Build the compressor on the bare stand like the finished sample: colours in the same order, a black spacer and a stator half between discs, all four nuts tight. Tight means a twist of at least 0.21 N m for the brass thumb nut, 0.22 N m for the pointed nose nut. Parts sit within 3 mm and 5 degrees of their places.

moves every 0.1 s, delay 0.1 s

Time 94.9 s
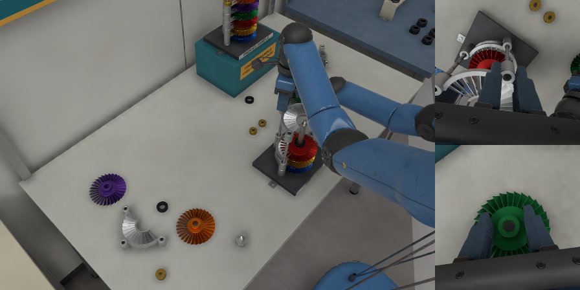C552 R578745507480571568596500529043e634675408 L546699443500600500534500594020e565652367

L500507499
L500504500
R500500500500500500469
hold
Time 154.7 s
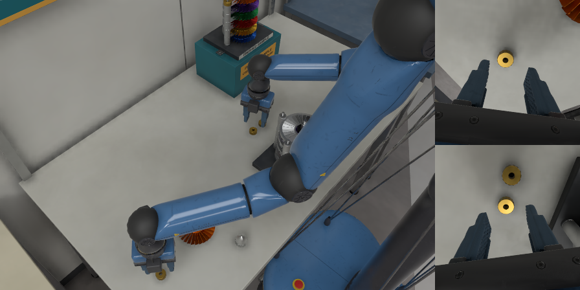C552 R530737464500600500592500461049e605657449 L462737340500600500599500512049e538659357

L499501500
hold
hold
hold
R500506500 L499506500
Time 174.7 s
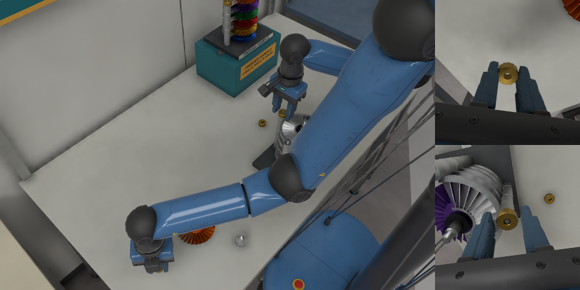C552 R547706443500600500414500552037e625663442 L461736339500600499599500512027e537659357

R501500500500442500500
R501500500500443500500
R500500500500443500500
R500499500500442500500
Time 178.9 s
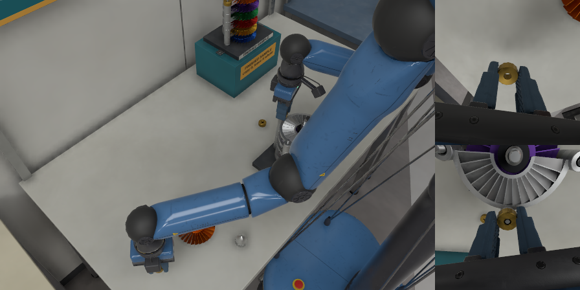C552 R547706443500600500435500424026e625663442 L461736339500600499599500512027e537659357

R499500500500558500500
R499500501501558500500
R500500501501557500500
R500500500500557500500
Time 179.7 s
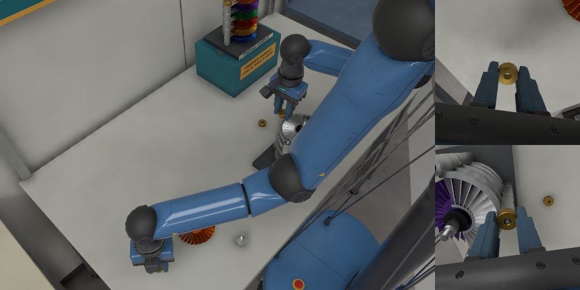C552 R547706443500600500440500580026e625663442 L461736339500600499599500512027e537659357

R500500500500534500511
R500500500500509500500
R500500500500479500500
R500499500500454500500
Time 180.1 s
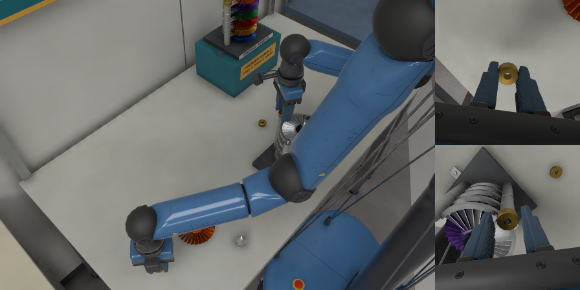C552 R547706443500600500471500596041e625663442 L461736339500600499599500512027e537659357

R500499500500444500500
R500500500500443500500
R500500500500442500500
R500500500500442500500
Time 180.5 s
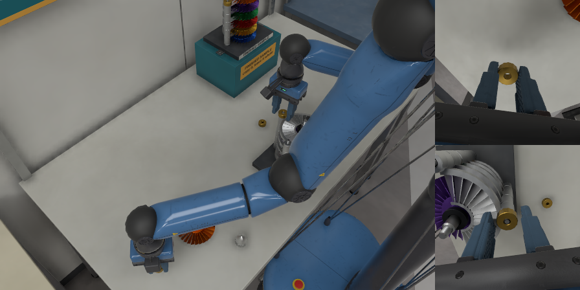C552 R547706443500600500409500542037e625663442 L461736339500600499599500512027e537659357

R500500500500443500500
R501500500500443500500
R501499500500442500500
R500499500500442500500
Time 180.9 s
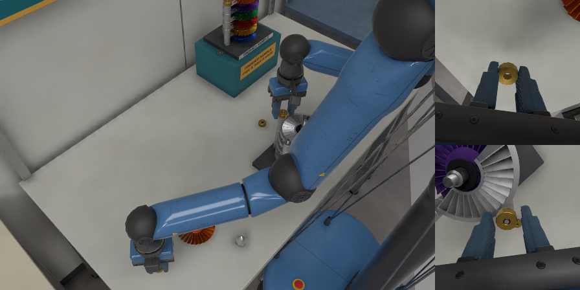C552 R547706443500600500411500455037e625663442 L461736339500600499599500512027e537659357

R500500500500443500500
R500500500500443500500
R500500500500442500500
R500500500500442500500
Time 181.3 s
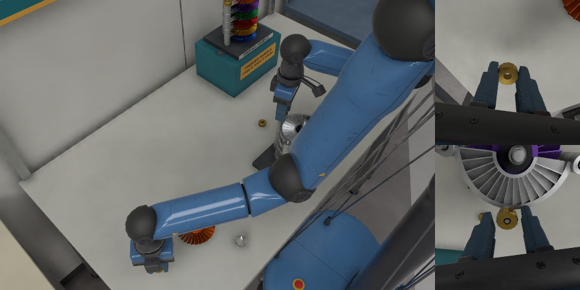C552 R547706443500600500479500402037e625663442 L461736339500600499599500512027e537659357

R500500500500442500500
R501499500500443500500
R501499500501443500500
R500500500501443500500
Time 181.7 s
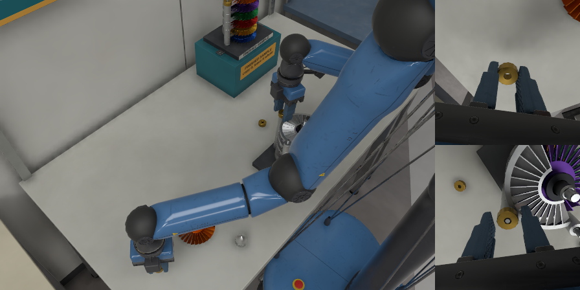C552 R547706443500600500563500422037e625663442 L461736339500600499599500512027e537659357

R500500500500442500500
R500500500500442500500
R500500500500443500500
R500500500500443500500
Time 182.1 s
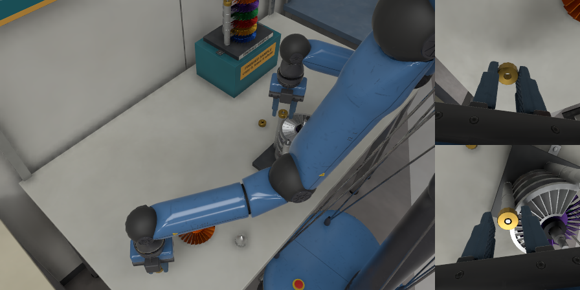C552 R547706443500600500600500500037e625663442 L461736339500600499599500512027e537659357

R501499500500442500500
R501499500500446500463
R500500500500466500500
R500500500500490500500
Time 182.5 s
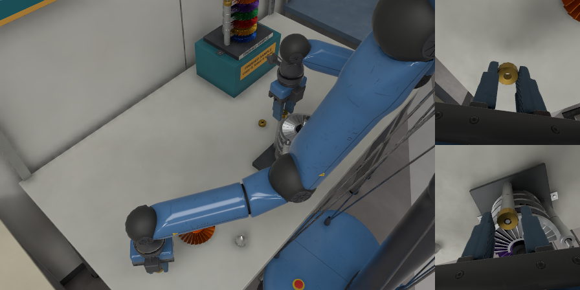C552 R547706443500600500568500573036e625663442 L461736339500600499599500512027e537659357

R500500500500520500500
R500500500500545500500
R500500500500555500500
R500500500500556500500
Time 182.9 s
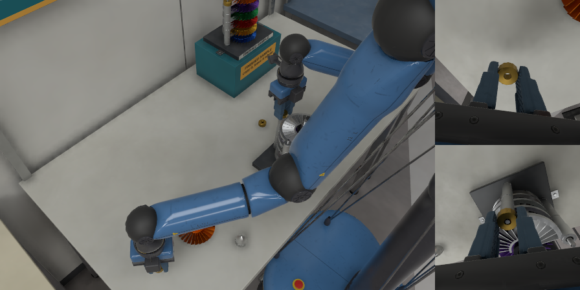C552 R547706443500600500592500540027e625663442 L461736339500600499599500512027e537659357

R500500500500556500500
R500500500500556500500
R500500500500557500500
R499500500500556500500
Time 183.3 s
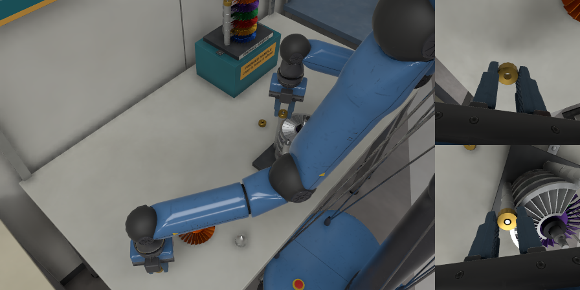C552 R547706443500600500590500456027e625663442 L461736339500600499599500512027e537659357

R499500500500556500500
R499500500500556500500
R499500500500556500500
R499500500500557500500
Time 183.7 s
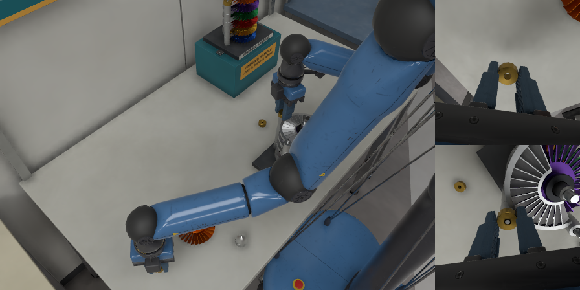C552 R547706443500600500524500403027e625663442 L461736339500600499599500512027e537659357

R499500500500556500500
R499500500500556500500
R499500500500556500500
R499500500500556500500
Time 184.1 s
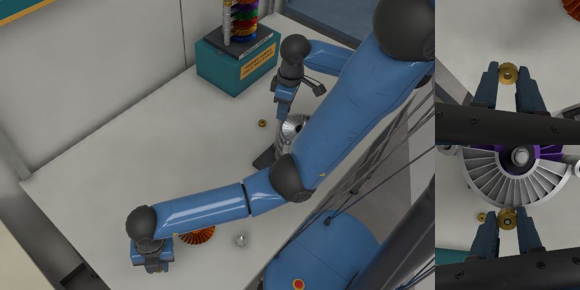C552 R547706443500600500441500419027e625663442 L461736339500600499599500512027e537659357

R499500500501557500500
R500500500501557500500
R500500500500556500500
R500500500500556500500
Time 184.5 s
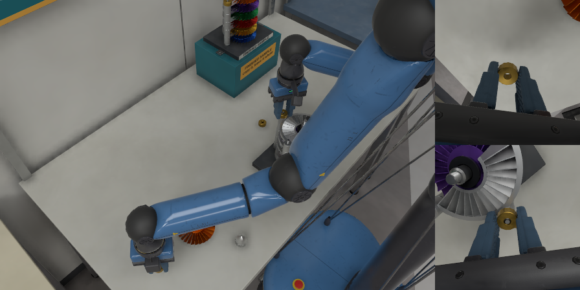C552 R547706443500600500400500493026e625663442 L461736339500600499599500512027e537659357

R500500500500557501500
R500500500500553501500
R500499500500534500500
hold
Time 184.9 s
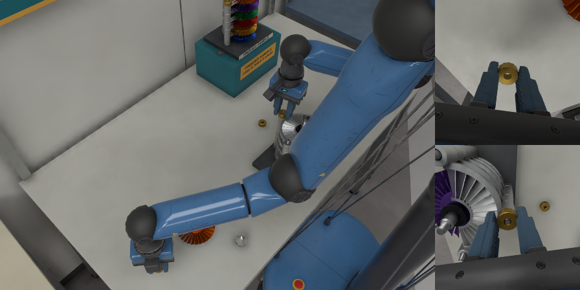C552 R547706443500600500424500565027e625663442 L461736339500600499599500512027e537659357

R500500500500502500500
hold
R500500500500502500500
R500500500500510500500
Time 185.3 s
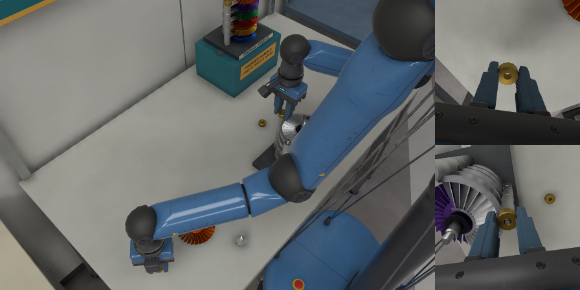C552 R547706443500600500428500569026e625663442 L461736339500600499599500512027e537659357

R500500500500518500500
R500500500500514500500
hold
hold
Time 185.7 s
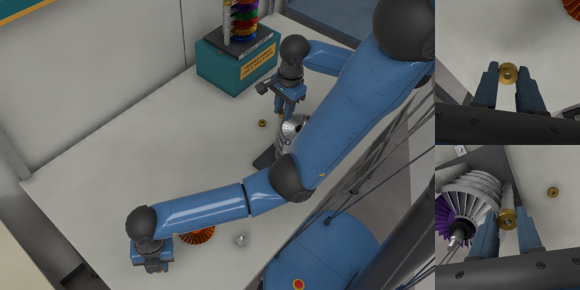C552 R547706443500600500441500580027e625663442 L461736339500600499599500512027e537659357

R500499501500502500517
hold
hold
hold
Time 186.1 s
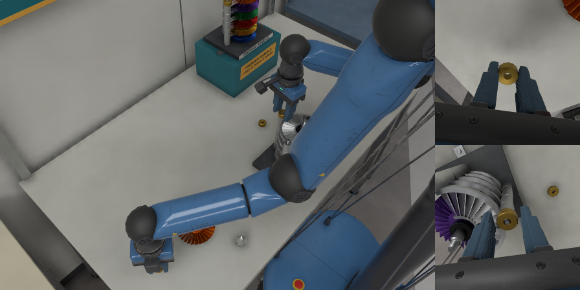C552 R547706443500600500442500581043e625663442 L461736339500600499599500512027e537659357

R500499500500500500505 L501499502
R501495500500500501500 L504497508
R501489500500498503500 L509495517501500500500
R500484503500491503500 L519490531
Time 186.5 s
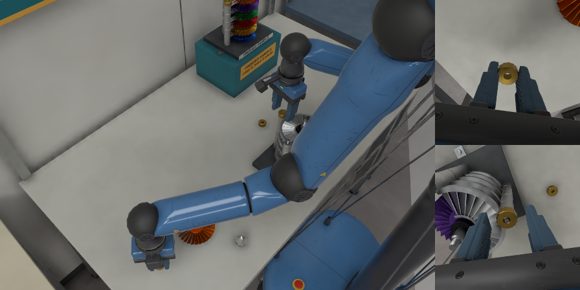C552 R547704443498600500441499581048e626663442 L463735343500600500599500512027e540660358

R499481507501483503500 L528485542
R497486512501470502500 L536481546
R496493515502458501500 L541478547
R495498516502452500500 L542478547
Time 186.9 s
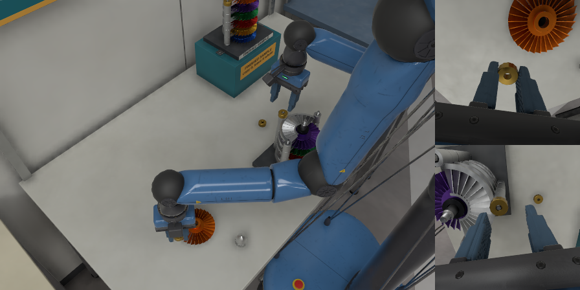C552 R545698448495600500412495547048e624663443 L478727363499600500599501512027e558664363

R494502516503449500500 L542479547
R495507514503448500500 L542481547
R496512511503447499500 L543482547
R497515510503447499500 L547482544
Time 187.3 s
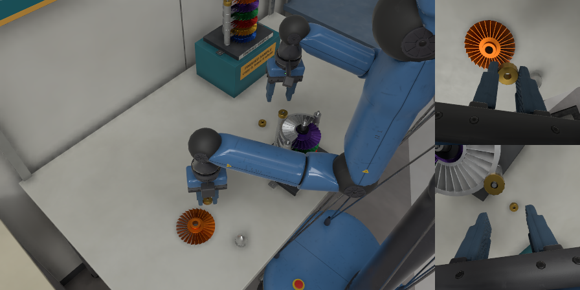C552 R543701454495600500405496469048e622663444 L497718384499600499599501512027e574664361

R498516509502447499500 L550481540501499499500
R498516509502447500500 L554479533
R497517509502447500500 L557477527
R498517508502448499500 L557477522
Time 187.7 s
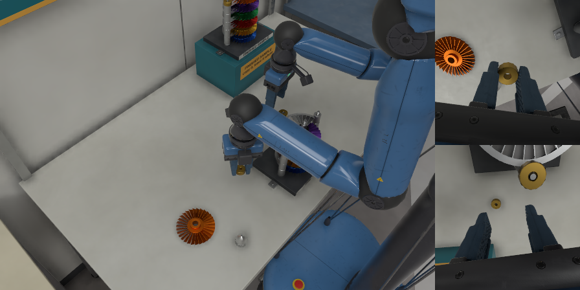C552 R542709458496600500458498409048e622662445 L520708399499600500599501513027e583662350

R497517508502448499500 L556478519
R497517509502447500500 L550482522
R497517509502447500500 L543487525
R497517509501447499500 L532493522
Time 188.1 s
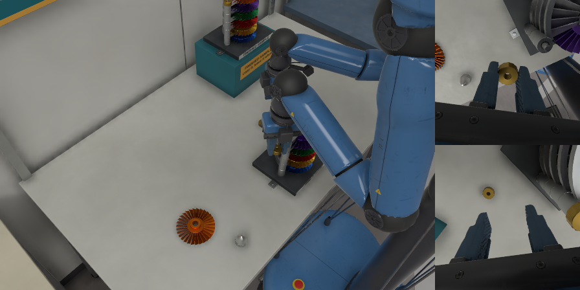C552 R541716462497600500537501407048e620662446 L543700408499600500599501512027e579660340

R497517509501447499500 L520497517
R497517509501447500500 L510499510
R498517508501448500500
R498517508501447500500
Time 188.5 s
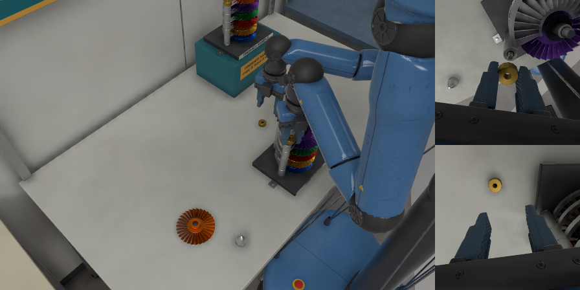C552 R539724466499600499593501464048e618661447 L548700413500600500599500513027e575661340

R498517508501447500500
R497516508501448500500
R497516509501448500500
R498516509501451499500
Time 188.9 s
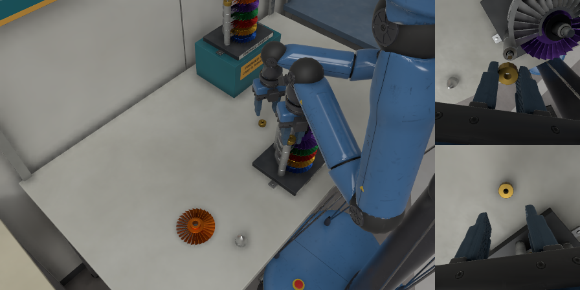C552 R538732470499600500590501543048e614660449 L548700413500600500599500513027e575661340

R498514507500456499500
R498510505500467500500
R499506503500479501500
R500502501500490500500
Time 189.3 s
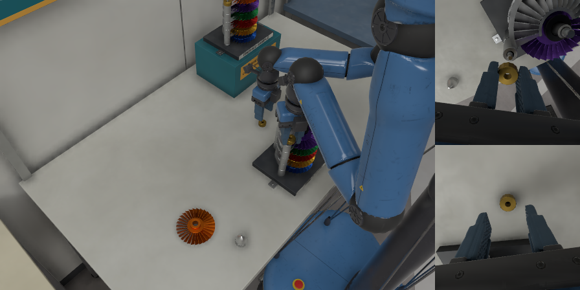C552 R537737472500600500557500582048e612659450 L548700413500600500599500513027e575661341

hold
hold
R500507500 L500500505
R500515500500500501500 L499501510
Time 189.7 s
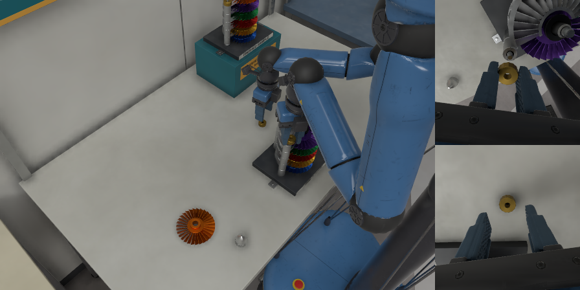C552 R538739472501600500555500583048e611659451 L548700414500600500599500513027e575661341

R500522500 L499503509
R500525500 L499506506
R501519500 L500509503
R500511500500500500460 L500510501
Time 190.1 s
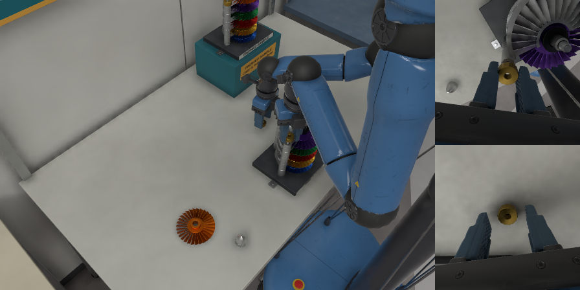C552 R538748473500600500555500583048e608658452 L548702417500600500599500513027e574662343

R500505500500500500460 L500508499
R500502500500500500460 L500506499
hold
R500500500500500500467 L500501500
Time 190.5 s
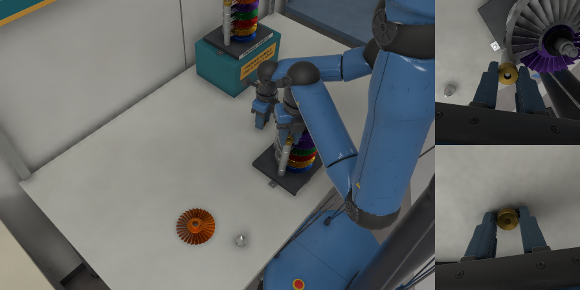C552 R538750473500600500555500583027e607657452 L548705417500600501599500512026e574662343

hold
hold
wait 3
R500486500 L500501500500525500500
R500473500 L500501500500550500500
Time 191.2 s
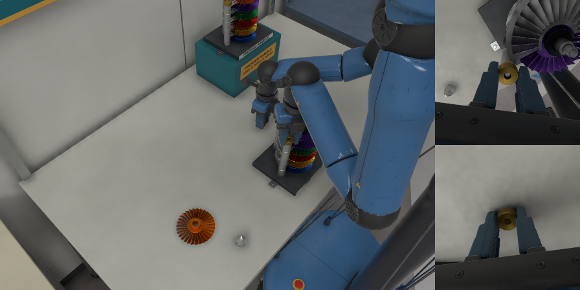C552 R538749472500600500555500583026e608658452 L548705417500600500600500507026e574662343

R501469500 L501501500500557501500
R501471500500500500500 L501501501500558501500
R500483500 L501501500500558500500
R500495500 L501501500500558500500
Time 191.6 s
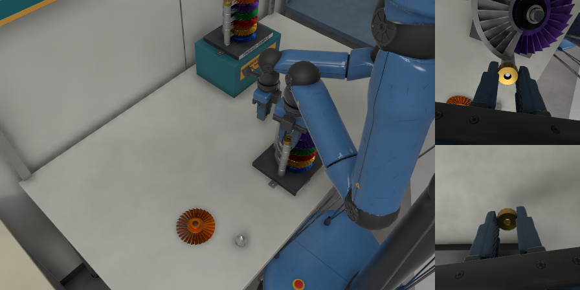C552 R538736472499600500555500583026e613660450 L548705417500600500569500428026e574662343

L502501500499559500500
L502501500499559500500
L502501500500558500500
L502501499500558500500
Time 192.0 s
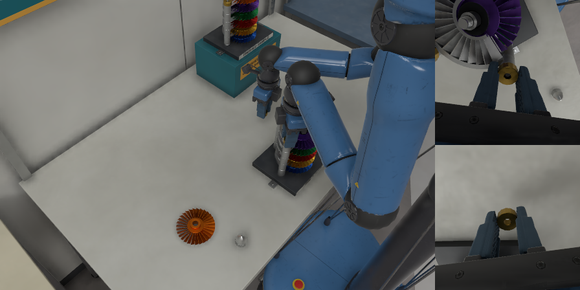C552 R537736472500600500555500583026e612660450 L548705417499600500488500401026e574662343

R501499500 L502501499500559500500
L502501499499559499500
L502501498499559500500
L502501498500558500500
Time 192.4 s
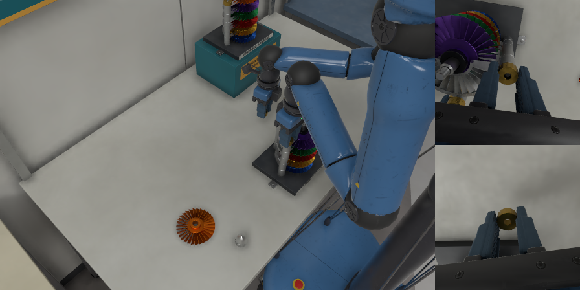C552 R538736473500600500555500583026e612660450 L548705417500600500415500448026e574662343

L502501498499558500500
L501501498499559500500
L501501498499559500500
L501501498499558500500
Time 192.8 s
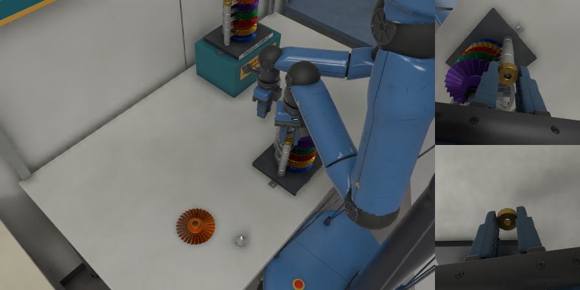C552 R538736473500600500555500583026e613660450 L548705417500600501406500534026e574662343

L500501498499558500500
L500501498500559500500
L500501498500559501500
L500501498499558501500
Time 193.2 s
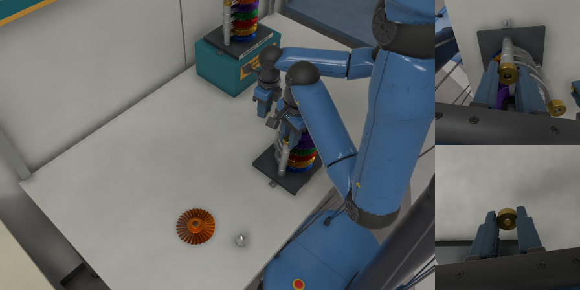C552 R538736473500600500555500583026e613660450 L548705417500600501468499595026e574662343

L499501498500558500500
L499501499500558500500
L499501499500558501500
L499501499500555500514
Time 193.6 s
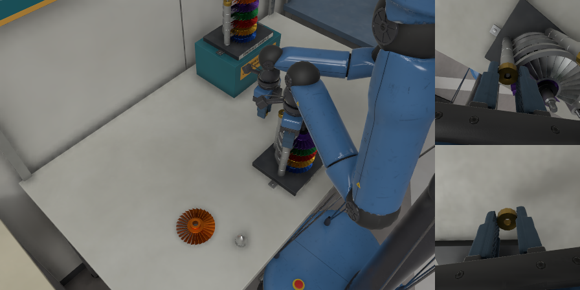C552 R538736473500600500555500583026e613660450 L548705417500600500553500585026e574662343

L499501500499535500511
L500501500500510501500
L500500500500480500500
L500499499500455500500
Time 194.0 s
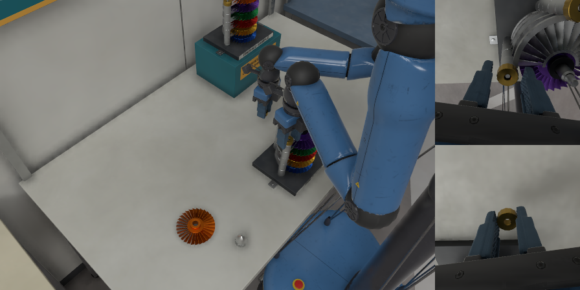C552 R538736473500600500555500583026e612660450 L548706417500600500580500560040e574662343

L501499499500444500500
L501499500500442500500
L500499500500442500500
L500499500500443500500
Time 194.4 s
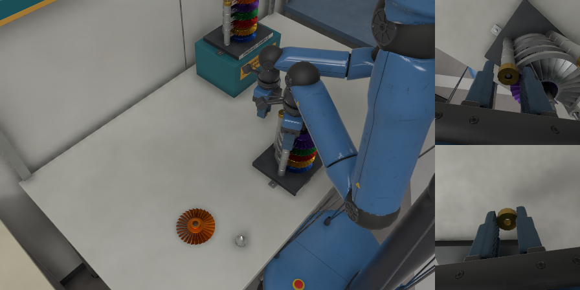C552 R538736472500600500555500583026e612660450 L548705417500600500507500600037e574662343

L500499500500443500500
L500500500500442500500
L500500500500442500500
L501500499500443500500
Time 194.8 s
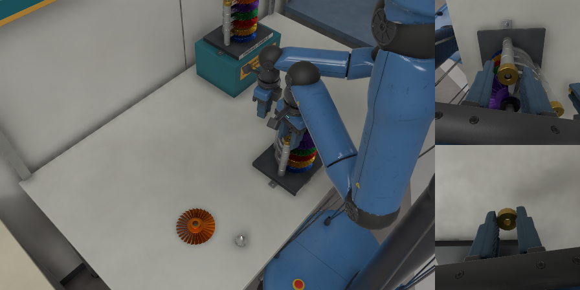C552 R538736473500600500555500583026e612660450 L548705417500600500427500568037e574662343

L501500500500443500500
L500500500500442500500
L500499500500442500500
L500499500500443500500
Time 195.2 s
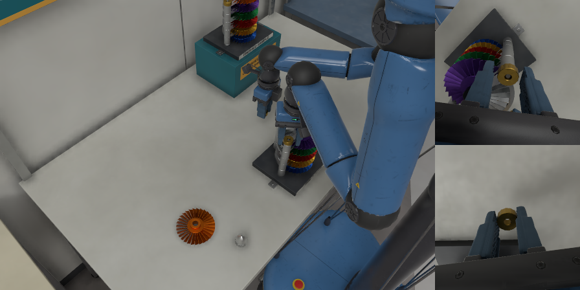C552 R538736472500600500555500583026e612660450 L548705417500600500401500486037e574662343

L500500500500443500500
L500500500500442499500
L500500500500442500500
L500500500500443500500
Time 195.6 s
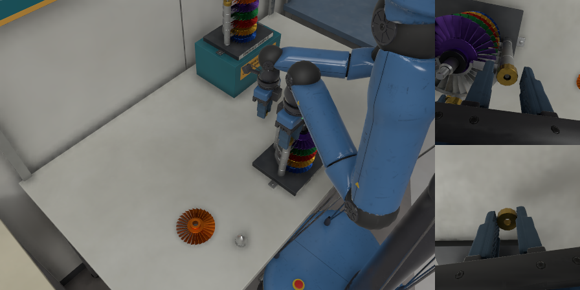C552 R538736473500600500555500583026e612660450 L548705417500600500449500414037e574662343

L500500500501443500500
L500500500500442500500
L501500499500442500500
L500499500500443500500
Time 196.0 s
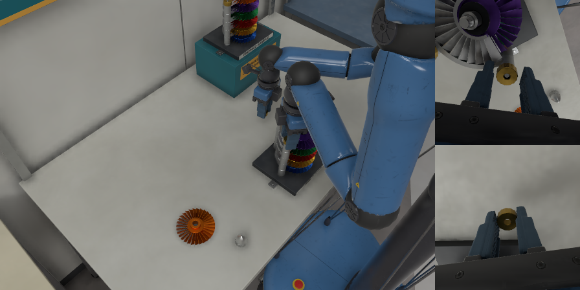C552 R538736472500600500555500583026e612660450 L548705417500600500535500406037e574662343

L500499500500443500500
L500500500500446500463
L500500500500466500500
L500500500500490500500
